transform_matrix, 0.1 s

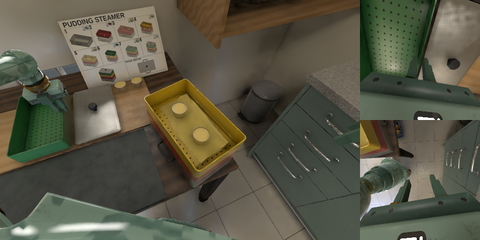R 398 -317 1040, 12 13 -98, 70 -71 -1, 50. L 441 564 849, 2 2 -100, 56 -83 0, 14. Base. Head 12 55. Camera 141 15 1352, 56 12 -82, 21 -98 0
right matrix: 0.702 0.702 0.117 0.398 0.691 -0.712 0.128 -0.317 0.173 -0.009 -0.985 1.040; gripper: 0.050
left matrix: 0.827 0.562 0.017 0.441 0.562 -0.827 0.016 0.564 0.023 -0.004 -1.000 0.849; gripper: 0.014
base: 0.000 0.000 0.000
head: 0.211 0.959

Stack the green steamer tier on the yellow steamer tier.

right matrix: 0.702 0.702 0.116 0.398 0.691 -0.712 0.128 -0.317 0.172 -0.009 -0.985 1.040
left matrix: 0.827 0.562 0.019 0.441 0.562 -0.827 0.017 0.564 0.026 -0.003 -1.000 0.830
head: 0.214 0.958
